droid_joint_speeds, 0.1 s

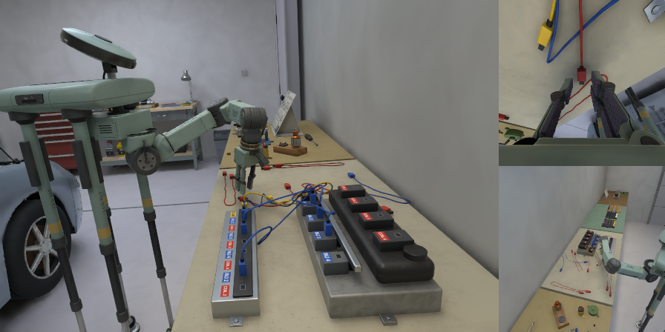R joints -48 112 84 105 61 104 -27, 634 -27 63, -23 15 -96, -54 -84 0, 31. Torso joints 591. Base. Camera 977 -1020 447, -29 91 -29, 96 28 -8

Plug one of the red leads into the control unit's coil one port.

[-0.01, -0.05, 0.07, 0.05, 0.05, -0.07, -0.05, 0.74, -0.001, 0.000, 0.000, 0.00]
